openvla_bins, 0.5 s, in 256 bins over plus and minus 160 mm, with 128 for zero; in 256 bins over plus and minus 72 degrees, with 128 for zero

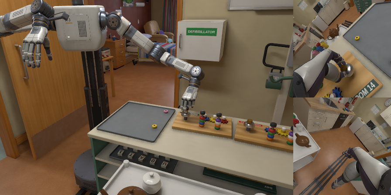R -425 -151 878, 2 92 39, -4 39 -92, 96, tips 15 -12 123, 21 106 124, 4 106 125, -13 107 122, -28 104 102. L 232 71 1247, 2 92 39, 54 -34 77, 17, tips 14 -31 124, 24 -64 125, 6 -62 125, -10 -43 56, -22 -42 51. Base. Camera 640, -2 -92 -39

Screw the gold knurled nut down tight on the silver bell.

128 128 128 128 128 128 255 128 128 128 128 128 128 128 128 128 128 128 128 128 128 128 128 128 128 128 155 140 7 128 128 128 128 128 128 128 128 128 128 128 128 128 128 128 128 128 128
